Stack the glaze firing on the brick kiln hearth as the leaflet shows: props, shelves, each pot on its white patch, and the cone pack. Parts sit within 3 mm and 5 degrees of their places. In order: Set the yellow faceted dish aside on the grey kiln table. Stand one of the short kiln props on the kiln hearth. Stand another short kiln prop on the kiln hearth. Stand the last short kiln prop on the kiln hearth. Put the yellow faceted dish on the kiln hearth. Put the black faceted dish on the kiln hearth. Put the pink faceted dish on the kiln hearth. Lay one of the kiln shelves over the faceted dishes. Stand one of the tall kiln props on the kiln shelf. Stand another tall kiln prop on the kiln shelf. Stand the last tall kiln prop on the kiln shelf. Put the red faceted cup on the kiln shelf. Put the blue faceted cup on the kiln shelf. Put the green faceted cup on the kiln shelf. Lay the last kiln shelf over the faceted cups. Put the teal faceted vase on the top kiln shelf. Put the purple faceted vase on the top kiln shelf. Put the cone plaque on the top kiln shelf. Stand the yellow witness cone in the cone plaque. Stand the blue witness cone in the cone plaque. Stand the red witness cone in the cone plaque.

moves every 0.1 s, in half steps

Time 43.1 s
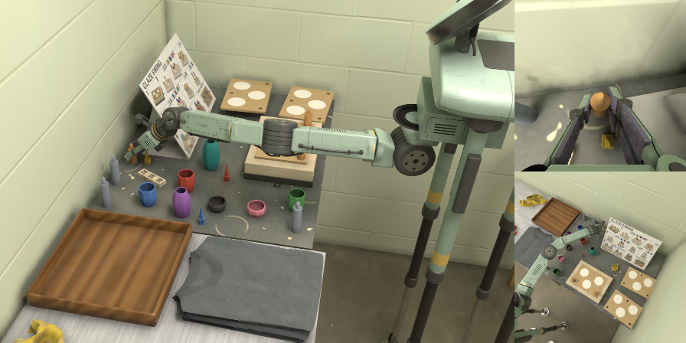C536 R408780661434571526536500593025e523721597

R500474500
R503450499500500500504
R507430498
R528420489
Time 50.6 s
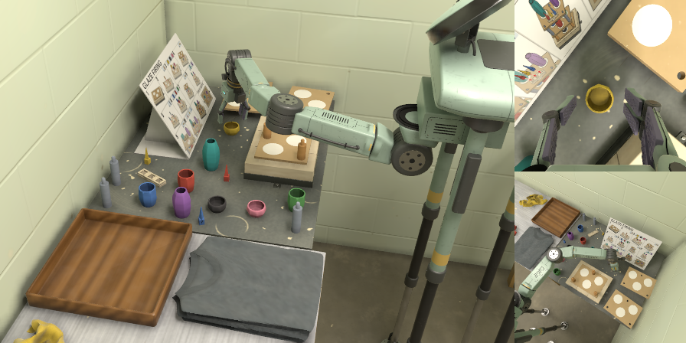C536 R488773709490598518588500548077e527713614

hold
R499512497
R499526497
R499540497
R501542498
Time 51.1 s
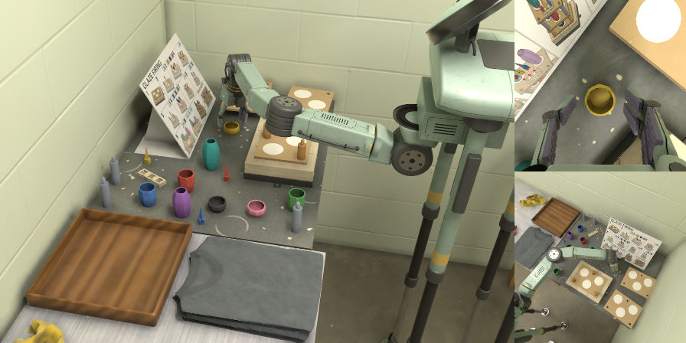C536 R488778709490598518588500548077e526715613

R500534500
R500520500
R500510500
hold
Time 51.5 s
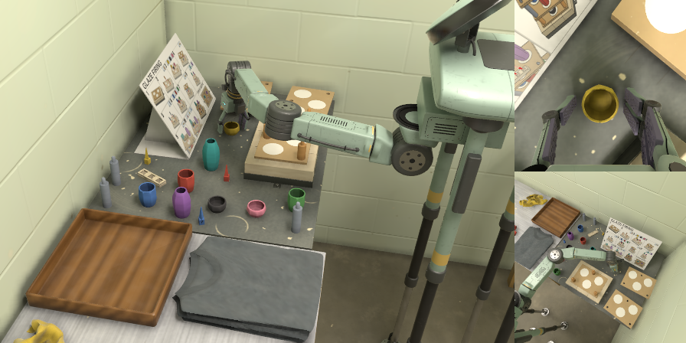C536 R488783709490598518588500548077e526718613

hold
hold
R500500500500500500472
hold
hold
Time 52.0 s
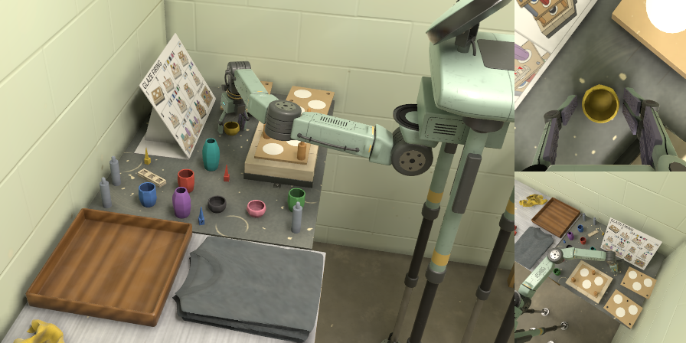C536 R488783709490598518588500548071e526718613

hold
hold
hold
hold
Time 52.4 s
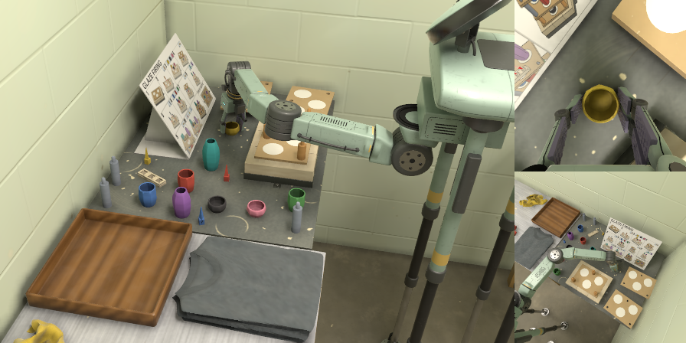C536 R488783709490598518588500548055e526718613

hold
R500494500500500500490
R500484500
R502466501
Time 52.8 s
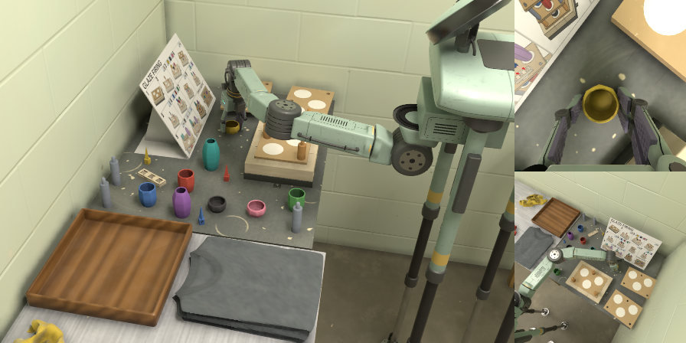C536 R488781709490598518588500548055e526717613

R503448499
R517434494
R538426489500504500500
R555416484500508500500
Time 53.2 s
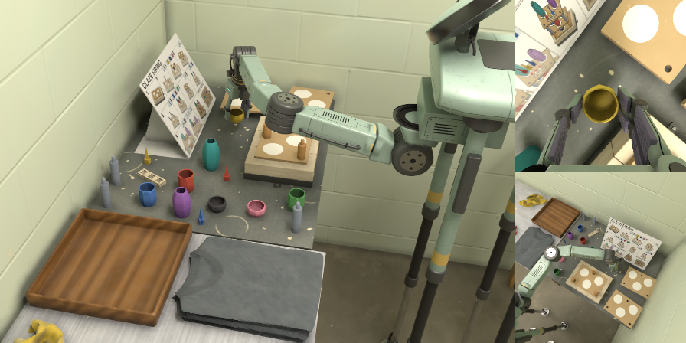C536 R494767707490598519589500546055e526710610

R558406481498514499500
R559402485499518497500
R558404492499520497500
R555418495498518499500
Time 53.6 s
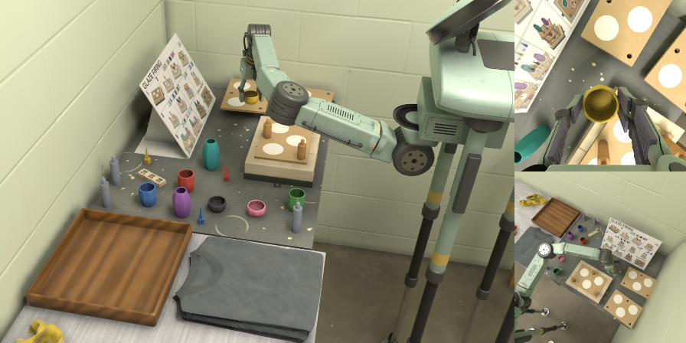C536 R506747705492598520594500535055e528699605

R549434499498514499500
R540454502501510498500
R528474504501506498500
R516490502500504500500
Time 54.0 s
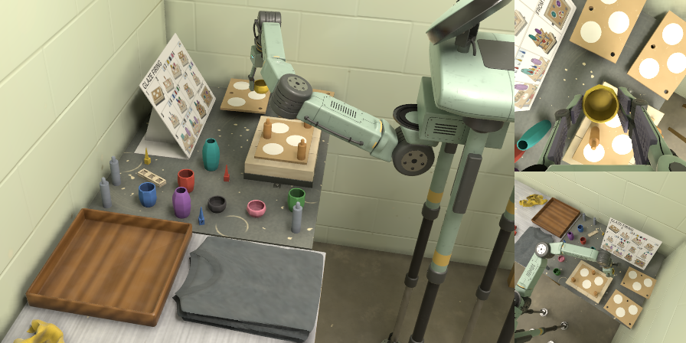C536 R514738705494598520596500529055e530694604

hold
hold
hold
B496501505
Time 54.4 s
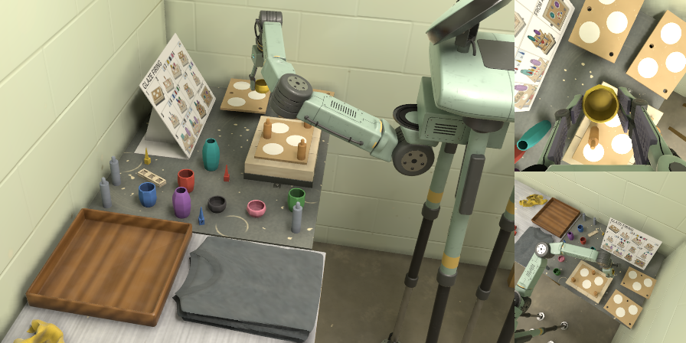C536 R514738705494598520596500528055e530694604

B486502518
B472504535
B459505550
B453506558
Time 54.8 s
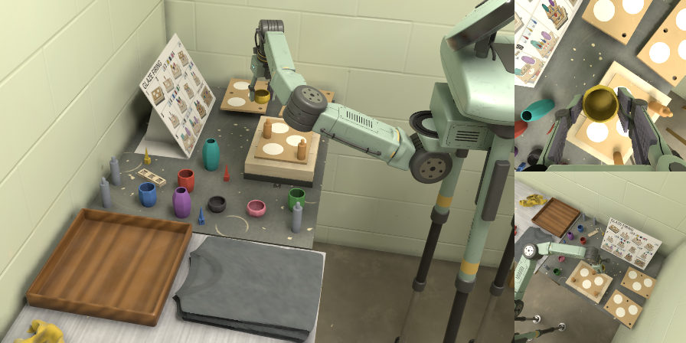C536 R513738682492598519592500539055e538694589

B452506560
B458505553
B467504541
B482502523
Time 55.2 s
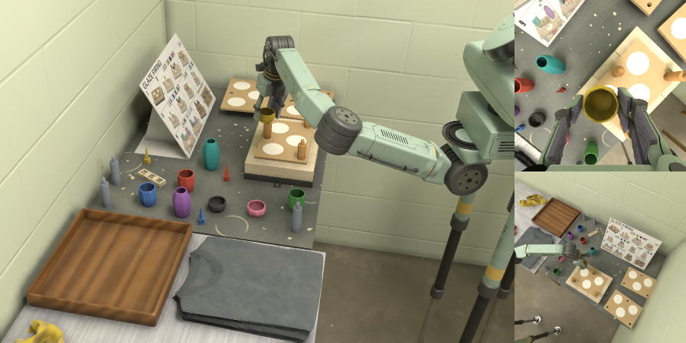C536 R516737656489598519586500551055e556694562

hold
hold
hold
hold
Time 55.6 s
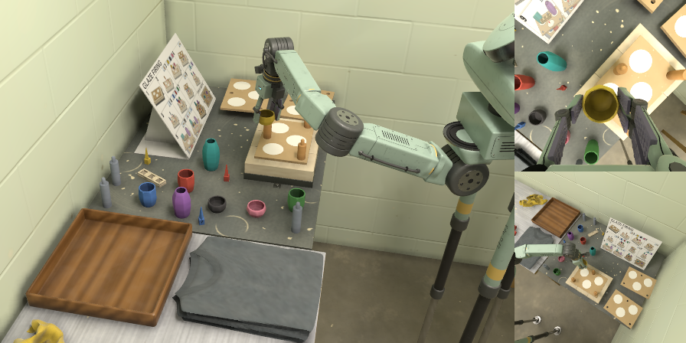C536 R516738654489598518585500552055e557694561

hold
hold
R502492501
R508486503
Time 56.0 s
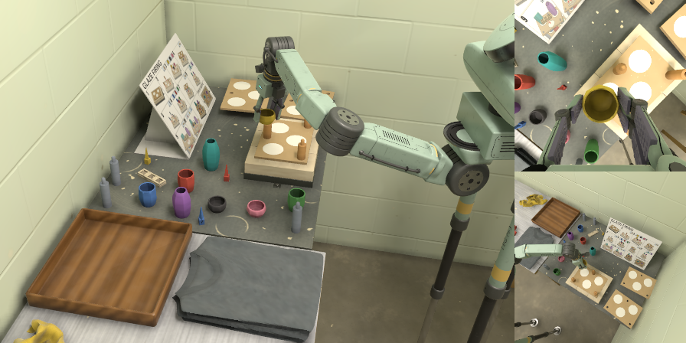C536 R516737654489598518585500552055e557694561

R518500509500502500500
R526524512
R527554508500506500500
R525574503500508500500
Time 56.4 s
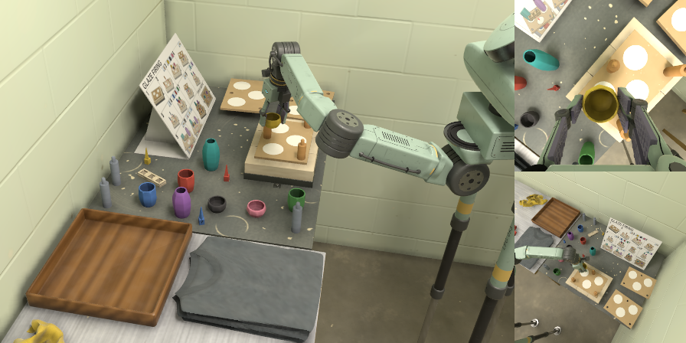C536 R522744656489598518587501549055e557695560

R516576502
R510566502501504498500
R504542501
R502526501
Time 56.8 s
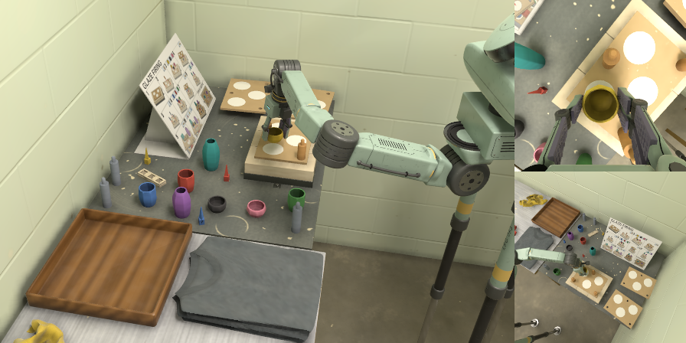C536 R523756656490598518588500547055e555701558

R500510500
R500504500
hold
hold
hold
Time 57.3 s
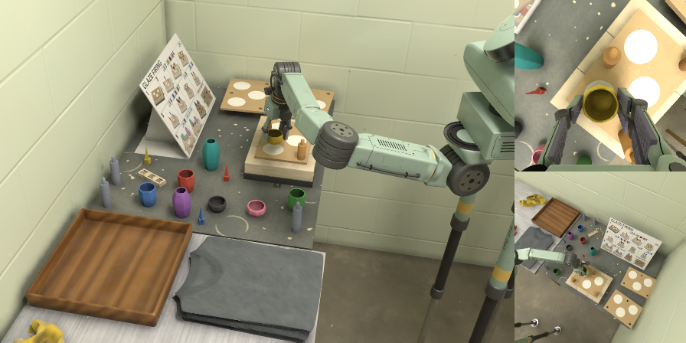C536 R523757656490598519588500547055e555702558

R500506500
R498514499
R498522499
R498528499
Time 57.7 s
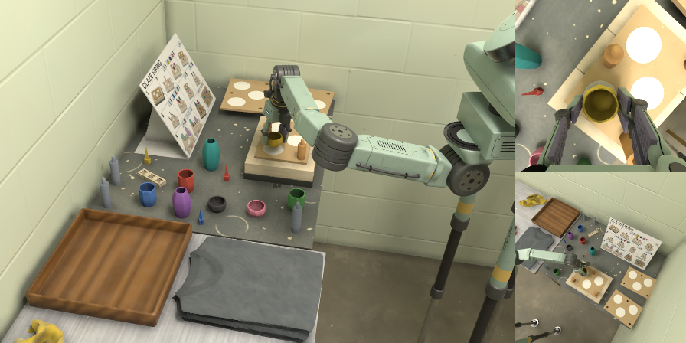C536 R523761656490598519588500547055e554703558

R500526500499498502500
R500520500
R500512500500500500500
R500508500
